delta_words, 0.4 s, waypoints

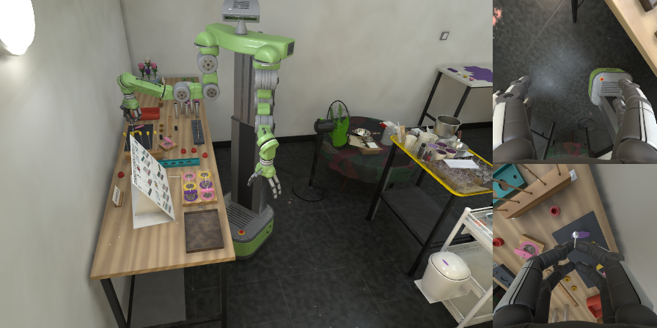R -647 927 1698, -1 100 1, -97 -1 25, 0, tips 18 -7 147, 18 8 146, -18 7 146, -18 -7 146. L 120 978 1162, 0 100 0, -81 0 59, 126, tips 18 74 147, 18 -74 147, -18 -74 147, -18 74 147. Base. Camera 1122, 2 58 81, 100 -4 0

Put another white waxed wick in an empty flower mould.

R right 23 up 91 near 113 ccw 7t500502500i500498499m500499500r500501500 L right 0 B500500500
